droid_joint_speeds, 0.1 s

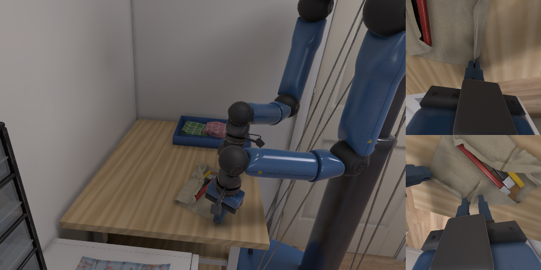R joints -46 4 101 1 -96 26, 361 86 66, 9 12 -99, 36 -93 -8, 25. L joints 9 -8 106 10 -95 -130, 392 226 20, 6 -16 -99, -84 52 -13, 2. Torso joints 788. Base. Camera 480 828 583, -3 -90 -44, -100 0 6

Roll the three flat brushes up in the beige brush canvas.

[0.13, 0.07, -0.08, 0.08, -0.11, 0.48, 0.74, 0.00, 0.00, 0.00, 0.00, 0.00, 0.00, 0.97, 0.000, 0.000, 0.000, 0.00]
